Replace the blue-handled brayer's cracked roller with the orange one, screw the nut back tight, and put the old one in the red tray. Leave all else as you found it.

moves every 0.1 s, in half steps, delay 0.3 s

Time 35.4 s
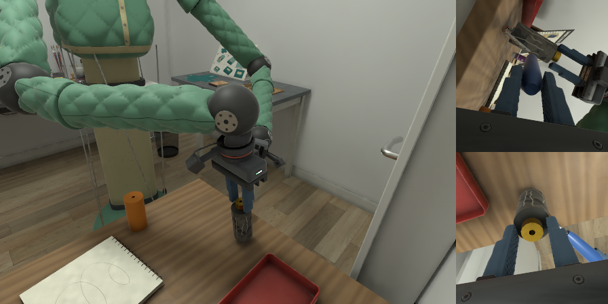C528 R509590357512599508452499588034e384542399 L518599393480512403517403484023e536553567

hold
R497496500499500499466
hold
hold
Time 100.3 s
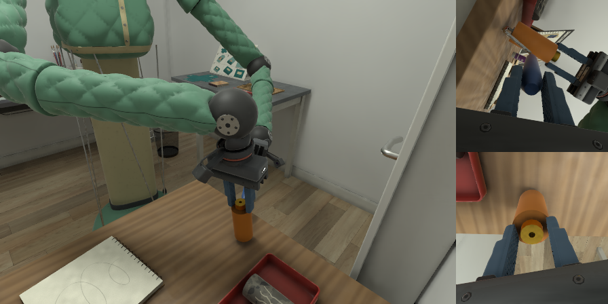C528 R509592357513599507407510534034e379525384 L518599393480512403517403484023e536553567

R497498503486392494500
R496498501486390491500
R496498501486390491500
R496498501485390492500
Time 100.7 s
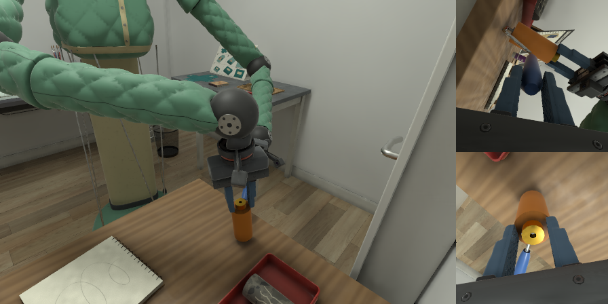C528 R509592357512599507407514466034e379521382 L518599393480512403517403484023e536553567

R497496503486390494500
R499498501486392494500
R499498501488390492500e521494508
R497498503486390491500
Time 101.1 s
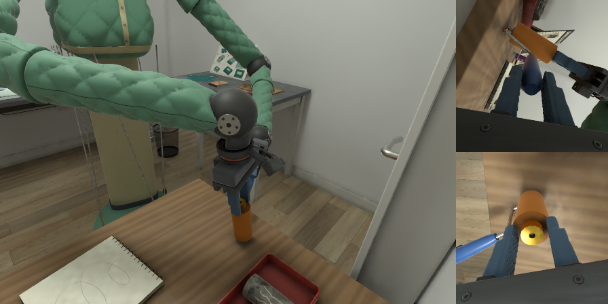C528 R509592357512599507469510406034e379516380 L518599393480512403516403484023e536553567

R496498501485390492500
R497498503485390492500
R499498501486388494500
R499498501486392494500
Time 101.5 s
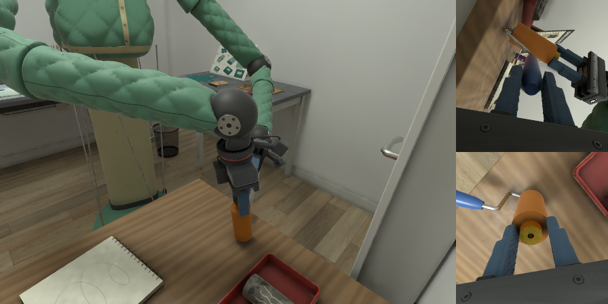C528 R509592357513599507545500411034e379513379 L518599393480513403517403484023e536553567

R497498503488392492500
R497498503488392492500
R496498501486390494500
R497498503486390494500
